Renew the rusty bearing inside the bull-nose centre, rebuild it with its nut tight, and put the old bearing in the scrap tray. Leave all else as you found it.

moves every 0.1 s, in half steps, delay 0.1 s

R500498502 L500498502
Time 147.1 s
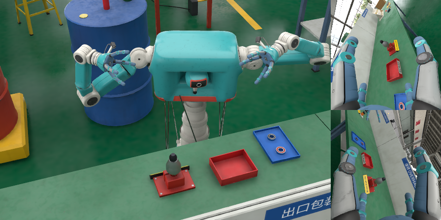C540 R448743616589507454458469415126t500427623i572500623m500572623r428500623e393809657 L585746611423529444445513583126t500573623i573500623m500427623r427500623e677770675

R500494502 L500494502
R500484502e503488497 L500484502e501500488
R502472502e505476497 L502472502e500494482
R502462502e506466499 L502462502e500482482
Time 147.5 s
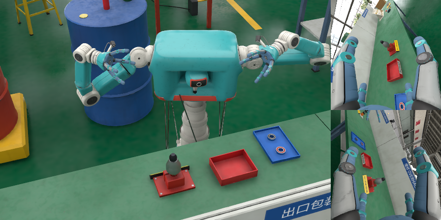C540 R448741616589507454458469415126t500427623i572500623m500572623r428500623e393807657 L585744611423529444445513583126t500573623i573500623m500427623r427500623e677769673

R500452502e504458499 L500452502e500470484
R500444502e501450496 L500444502e498462483
R500446500e501450496 L500446500e499462485
R500454500e502458500 L500456500e498466489
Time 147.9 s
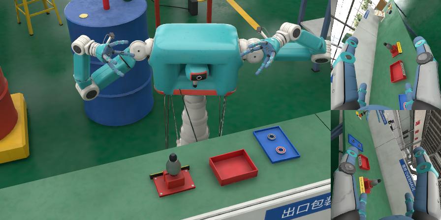C540 R448730617589507454458469415126t500427623i572500623m500572623r428500623e394798656 L585733612423529444445513583126t500573623i573500623m500427623r427500623e676763669

R500458502e504462501 L500458500e499468494
R500460502e504462501 L500458502e499468494
R500456500e502460500 L500456502e498466491
R500456500e502460500 L500456500e498468491
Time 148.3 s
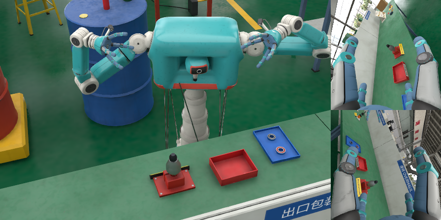C540 R448721617589507454458469415126t500427623i572500623m500572623r428500623e395788656 L585724611423529444445513583126t500573623i573500623m500427623r427500623e676755667

R502458500e502462500 L500458500e498468491
R502462500e503464503 L500460500e499470494
R500460502e503464503 L502460502e497470493
R500458502e502462502 L500458502e498470491
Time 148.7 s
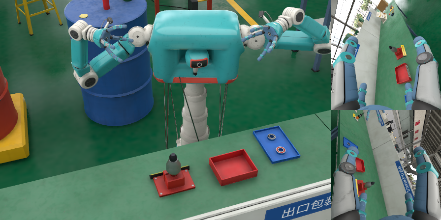C540 R448712616589507454458469415126t500427623i572500623m500572623r428500623e395779656 L585715611423529444445513583126t500573623i573500623m500427623r427500623e676747665

R500458500e502460500 L500458500e497470487
R500458500e502460500 L500458500e497470487
R500460500e502464502 L500460500e495474485
R500468500e505472505 L500468502e495484485
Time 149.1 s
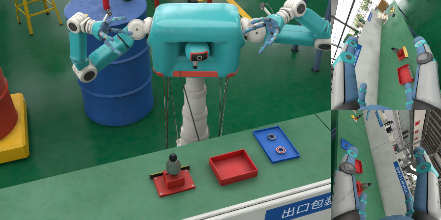C540 R448703616589507454458469415126t500427623i572500623m500572623r428500623e395770656 L585707611423530444445513583126t500573623i573500623m500427623r427500623e675740663

R500480500e505482505 L500480502e495496485
Le495504487
hold
R500496502
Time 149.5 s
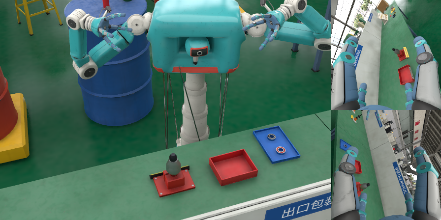C540 R448700616589507454458469415126t500427623i572500623m500572623r428500623e396766657 L585704611423530444445513583126t500573623i573500623m500427623r427500623e674739660

hold
hold
B500500499
B500500492
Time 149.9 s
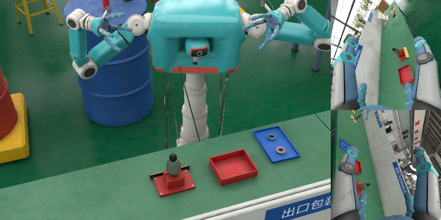C540 R448700616589507454458469415126t500427623i572500623m500572623r428500623e396766657 L585703611423530444445513583126t500573623i573500623m500427623r427500623e674739659

B500500481
B500500468
L500496502 B500499457
R498498502 B500498448
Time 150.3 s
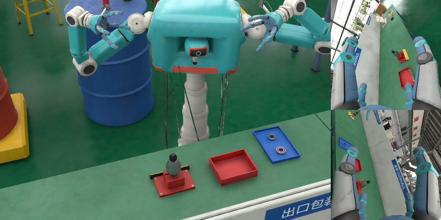C540 R444700622586507449453469417126t500427623i572500623m500572623r428500623e395766663 L580703608419529449451513586126t500573623i573500623m500427623r427500623e673738652

L498498498 B501497439
L498498500 B501496432
B501495428
B500493424
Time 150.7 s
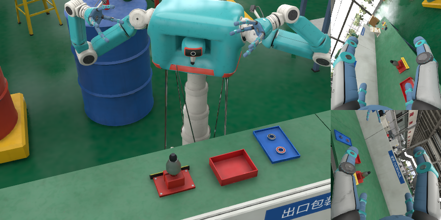C540 R433700638575507434439469427126t500427623i572500623m500572623r428500623e393766686 L565703599411529465467513594126t500573623i573500623m500427623r427500623e665738628

R500498502 B500491423
B501489423
B501487424
B501486430
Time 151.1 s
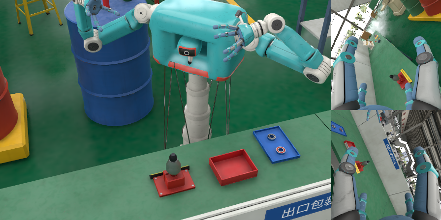C540 R425700661558507419424469443126t500427623i572500623m500572623r428500623e397766717 L544703593405529486489513599126t500573623i573500623m500427623r427500623e648738598

B501484437
B501483447
B501481457
R498498500 B500480465
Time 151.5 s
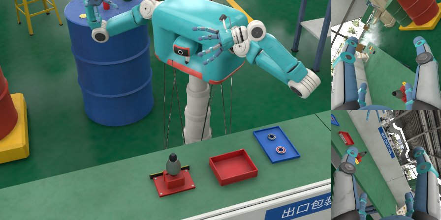C540 R421700680541507409414469459126t500427623i572500623m500572623r428500623e405766741 L525703590405530504508513599126t500573623i573500623m500427623r427500623e627738575

L502498500 B499479477
R502496498 B499478485
hold
hold
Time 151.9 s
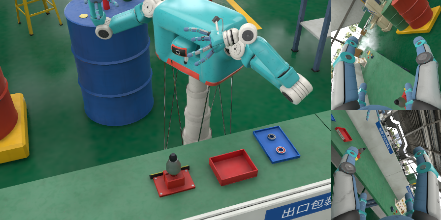C540 R420700685535507407412469464126t500427623i572500623m500572623r428500623e409766750 L519703590405530510515513598126t500573623i573500623m500427623r427500623e618738566

hold
hold
R500498500 L502498500
hold
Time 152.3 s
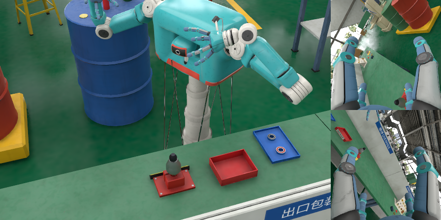C540 R421700685535507407412469464126t500427623i572500623m500572623r428500623e409766750 L519703590405530510515513598126t500573623i573500623m500427623r427500623e617738566

hold
B500500500
B505500506
B512500517
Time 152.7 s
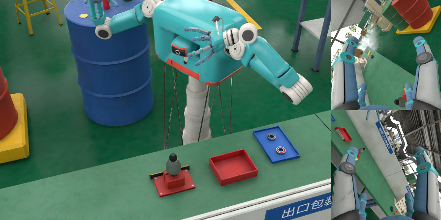C540 R420700684536507407412469464126t500427623i572500623m500572623r428500623e409766749 L519703589405529510514513598126t500573623i573500623m500427623r427500623e617738566

B523501534
B534502557
R498500491 L499500494 B542504573
B549505583
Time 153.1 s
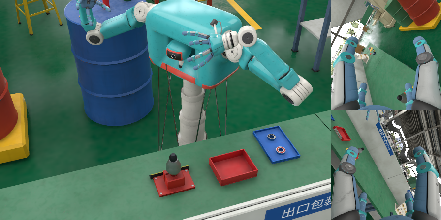C540 R412700667543507410415469457126t500427623i572500623m500572623r428500623e398766735 L518703580404529502506513599126t500573623i573500623m500427623r427500623e617738563

R500498498 L502498500 B553507584
B554509580
B552510571
B548511555
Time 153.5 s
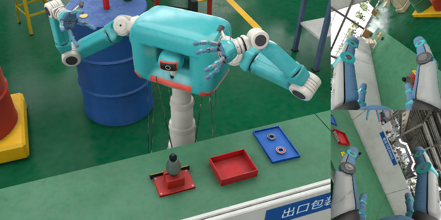C540 R404700620564507424429469437126t500427623i572500623m500572623r428500623e375766686 L529703564407530478481513597126t500573623i573500623m500427623r427500623e628739572

B540512533
L500496502 B530513514
R500496508 L499496504 B519514500
L500496508
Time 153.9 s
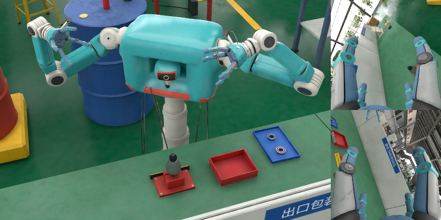C540 R404700590575507435439469427126t500427623i572500623m500572623r428500623e364766645 L535704553412530464466513593126t500573623i573500623m500427623r427500623e633739579

hold
hold
hold
hold
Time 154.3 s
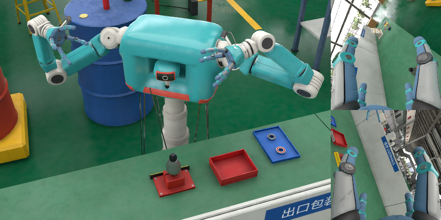C540 R402700593573507432437469429126t500427623i572500623m500572623r428500623e363766646 L533703552410529467469513594126t500573623i573500623m500427623r427500623e631738574

hold
hold
hold
hold
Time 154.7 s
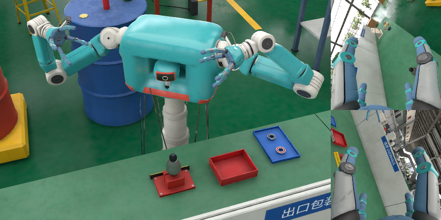C540 R402700593573507432437469429126t500427623i572500623m500572623r428500623e363766646 L533703551410530467469513594126t500573623i573500623m500427623r427500623e631738574

B500500500
B501500504
B501500514
B502500528
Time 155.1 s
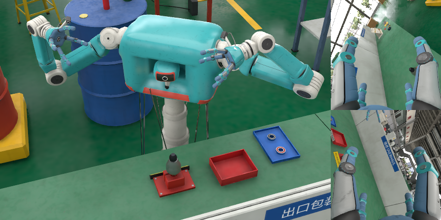C540 R402700592573507432437469429126t500427623i572500623m500572623r428500623e363766646 L533703551411530467469513594126t500573623i573500623m500427623r427500623e631738573

B504501541
R502498498 L502498500 B506502550
B507502558
L502498500 B508503564
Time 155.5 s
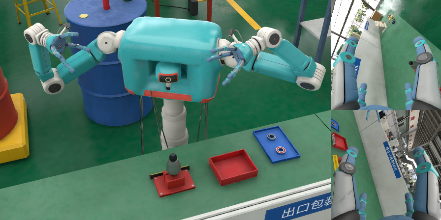C540 R409700577582507443447469421126t500427623i572500623m500572623r428500623e363766629 L543703554416530455457513589126t500573623i573500623m500427623r427500623e637738586

B508505567
B509507566
B509509566
B508510565
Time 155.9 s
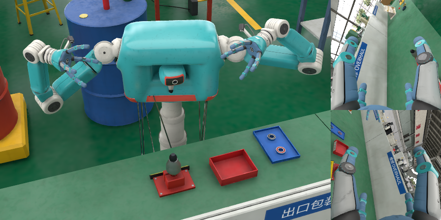C540 R424700554592507462466469411126t500427623i572500623m500572623r428500623e367766594 L560703561428529437438513577126t500573623i573500623m500427623r427500623e644739613

B507512561
L500498500 B506514554
B505516547
B503517538
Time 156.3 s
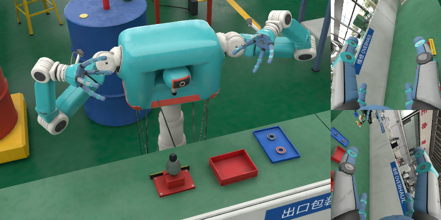C540 R442700535598507483486469406126t500427623i572500623m500572623r428500623e378766561 L574703571443530424423513563126t500573623i573500623m500427623r427500623e645739640

B502519529
B501520521
B500521513
hold
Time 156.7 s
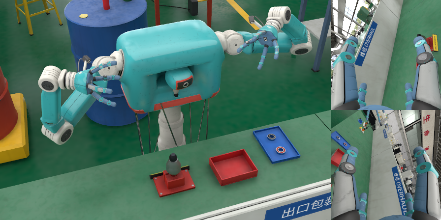C540 R450700528599507491493469405126t500427623i572500623m500572623r428500623e386766547 L578704575449530419418513556126t500573623i573500623m500427623r427500623e643739653

L497496503
hold
R500498500
R500498500
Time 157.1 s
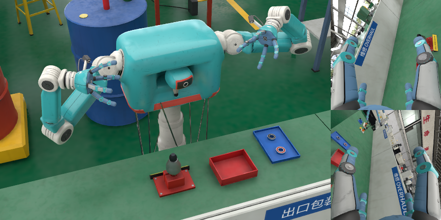C540 R449700529599507491493469405126t500427623i572500623m500572623r428500623e386766547 L578703575449529419418513556126t500573623i573500623m500427623r427500623e643738653

hold
hold
hold
hold
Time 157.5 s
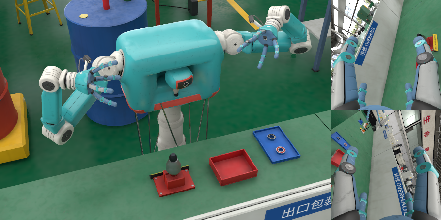C540 R450700529599507492494469405126t500427623i572500623m500572623r428500623e386766546 L578703576450529419418513555126t500573623i573500623m500427623r427500623e642739654

hold
B501500501
B505500504
B508500506
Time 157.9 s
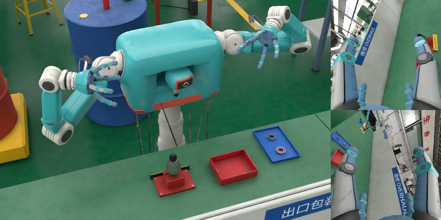C540 R450700528599507492494469405126t500427623i572500623m500572623r428500623e386766546 L578703576450529419418513555126t500573623i573500623m500427623r427500623e642739654

hold
hold
hold
hold
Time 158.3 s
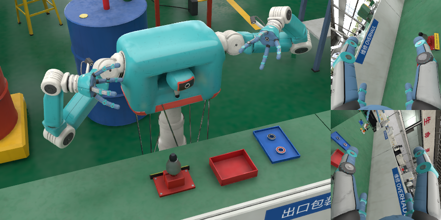C540 R452700526600507493496469405126t500427623i572500623m500572623r428500623e389766542 L580703575451530418417513554126t500573623i573500623m500427623r427500623e642739655

hold
hold
hold
hold
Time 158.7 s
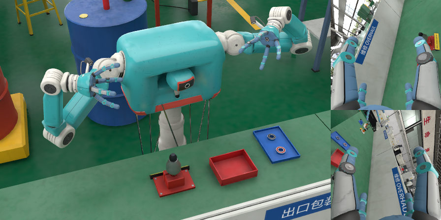C540 R452700525599507493495469405126t500427623i572500623m500572623r428500623e388766543 L580704574451530418417513555126t500573623i573500623m500427623r427500623e643739654

hold
hold
R499506496504506499500t500504500i496500500m500496500r504500500 L491506484501504504500t500496500i496500500m500504500r504500500
R495512493509512498500t500512500i488500500m500488500r512500500 L483516467504508509500t500488500i488500500m500512500r512500500
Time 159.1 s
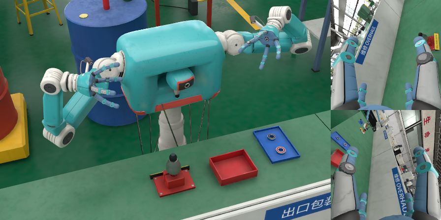C540 R452700526599507492495469405126t500427623i572500623m500572623r428500623e388766543 L580704574450529418417512555126t500573623i573500623m500427623r427500623e643739654

R495522487515518497500 L471528448505514513500t500488500i488500500m500512500r512500500
R495530478519522496500t500510499i489500499m500490499r510500499 L458536431509520516500t500490500i489500500m500511500r511500500
R495534476521526497500t500507499i490500499m500490499r510500499 L450542423511524515500t500493500i489500500m500511500r511500500e506496430
R493536476521528497500t500506500i496500500m500496500r504500500 L444544424510526509500t500495500i489500500m500511500r511500500e500510402
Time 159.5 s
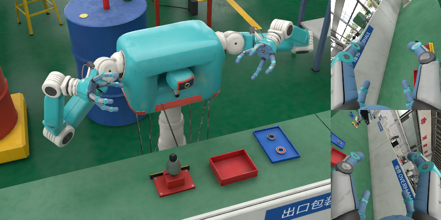C540 R451706522597506478480481404105t500440623i559500623m500559623r441500623e386771548 L572711562438528427424501565105t500559623i559500623m500441623r441500623e643736648

R493536476521528497500t500505500i495500500m500495500r505500500 L436544428513530499500t500495500i489500500m500511500r511500500e491518379
R493536476523528497500t500501501 L429544433514532491500t500495500i489500500m500511500r511500500
R494536474523530497500t500504502i482500500m500482500r518500500 L426542438515532489500t500493500i489500500m500511500r511500500
R495536476524530495500t500499500i498500500m500498500r502500500 L424544446515532487500t500492500i491500500m500509500r509500500
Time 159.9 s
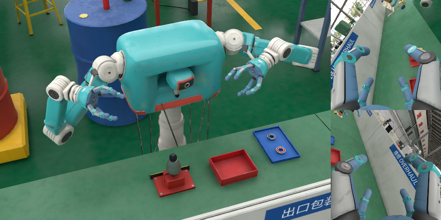C540 R449715515591509459459498409095t500445623i553500623m500554623r446500623e383776556 L557721547424536446441494580086t500553624i547500623m500453624r453500624e641739624

R495536476522528495500t500502500i496500500m500496500r504500500 L426540454512530482500t500491500i495500500m500505500r505500500
R495536476521528497500t500502499i506500500m500506500r494500500 L431536460509528477500t500491500i497500500m500503500r503500500
R493536476523528497500 L432536466508526473500t500492500
R493534476523528497500 L434534473506524473500t500493499i485500497m500515497r515500497
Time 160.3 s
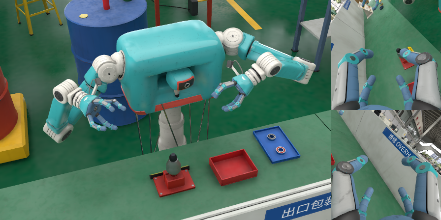C540 R448723509580515442440515422088t500448624i549500623m500549623r451500623e381779563 L541731537420551468460494591069t500543624i540500624m500460624r460500624e631740599

R495534476523528497500 L437530478504524472500t500497500i499500500m500501500r501500500
R497534477523528497500 L439530478504526472500i501500500m500499500r499500500
R495536476521528497500 L441532478506526473500
R494536474521530497500 L443530481506524473500
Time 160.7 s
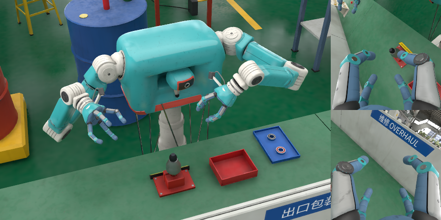C540 R446732503566524429425529440089t500449623i551500623m500551623r449500623e380779564 L527739532429569486478497597062t500538623i537500623m500463623r463500623e617734583

R496534474524530495500e511504486 L447528482503520470500
R495532476524528495500e514502483 L450528485501518467500
R495534476523528497500 L452528485499518467500
R496536474523528497500 L454526485497516467500
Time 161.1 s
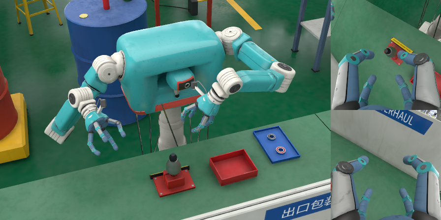C540 R445740497551535421416541464089t500449623i551500623m500551623r449500623e382780562 L516747529445584498493498600063t500538624i538500623m500462623r462500623e601728571

R496534474521528497500 L458526488495516466500
R496534474521528497500 L461526491495516466500
R494534474523528497500 L463526490497516467500
R494534474523528497500 L461526489497516467500
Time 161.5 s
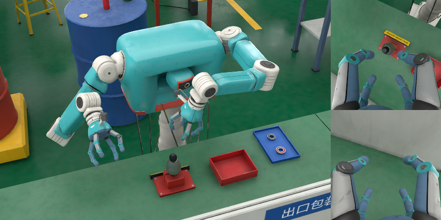C540 R443749491534548419412547491089t500449623i551500623m500551623r449500623e385779558 L507753526469595501506501600063t500538624i538500623m500462623r462500623e584720565

R496534474523528497500 L461526491497516467500
R496534474523528497500e502478474 L463528492497514467500
R496534474523530497500e485460474 L471538493496512472500
R494534474521528497500e483456476 L479548495496510481500
